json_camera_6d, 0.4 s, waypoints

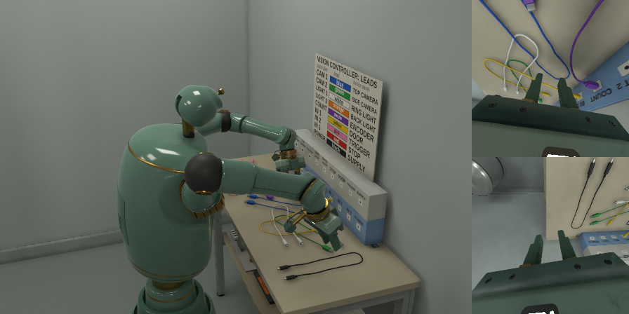R 263 235 1305, 39 73 56, -51 -34 79, 31. L 235 123 1891, 19 98 1, 92 -18 35, 32. Base. Camera 1766, -3 -91 -40
{"right": {"position": [0.263, 0.235, 1.305], "rotation": [-0.767, 0.595, -0.241, -0.509, -0.335, 0.793], "gripper": 0.031}, "left": {"position": [0.235, 0.123, 1.891], "rotation": [-0.344, 0.060, 0.937, 0.919, -0.182, 0.349], "gripper": 0.032}, "base": [0.000, 0.000, 0.000]}

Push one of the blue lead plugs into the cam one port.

{"right": {"position": [0.263, 0.235, 1.306], "rotation": [-0.763, 0.598, -0.246, -0.515, -0.332, 0.790], "gripper": 0.031}, "left": {"position": [0.199, 0.120, 1.909], "rotation": [0.149, 0.024, 0.989, 0.988, 0.032, -0.149], "gripper": 0.029}, "base": [0.000, 0.000, 0.000]}
